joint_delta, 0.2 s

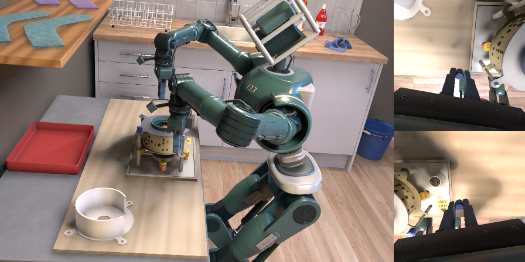R joints 117 45 -103 109 -70 90 -131, 416 -181 182, 0 0 -100, 21 -98 0, 17. L joints 123 53 -108 124 -69 87 -124, 351 193 164, -1 0 -100, -21 -98 0, 17. Torso joints 304. Base. Camera 389 1326 800, -7 -89 -45, -99 3 9

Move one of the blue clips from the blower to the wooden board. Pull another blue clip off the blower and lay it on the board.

R462540459546445449498483 L450522461519424456495483 B500500500
